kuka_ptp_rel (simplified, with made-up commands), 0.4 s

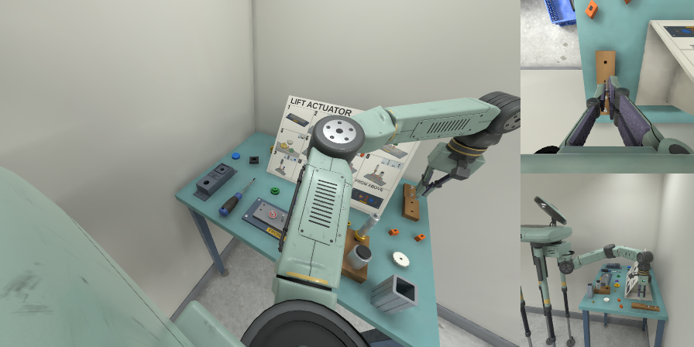R joints -20 109 90 73 73 96 126, 798 -187 87, 0 0 -100, 0 100 0, 4. Torso joints 602. Base. Camera 226 44 487, 62 40 -68, 54 -84 0

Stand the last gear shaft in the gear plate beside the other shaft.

PTP_REL {A1 -11.87, A2 3.24, A3 -5.09, A4 21.25, A5 -4.68, A6 -2.45, A7 -10.18}
GRIP(0.0)
